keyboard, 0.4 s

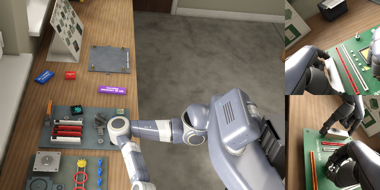R 73 1254 583, 0 100 0, -54 0 -84, 2, tips 16 38 124, 24 57 125, 6 53 124, -9 40 60, -21 40 54. L 31 1249 473, -2 97 26, 100 0 5, 60, tips 15 4 125, 15 -96 125, 6 -45 63, -10 -41 57, -21 -41 51. Base. Camera 1293, 7 66 75, 99 -11 0

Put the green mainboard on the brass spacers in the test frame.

R> r23 w1 x2 ring 0 1 -2 little 0 1 -2 L> d1 r22 w1 x15 little -1 -2 -2
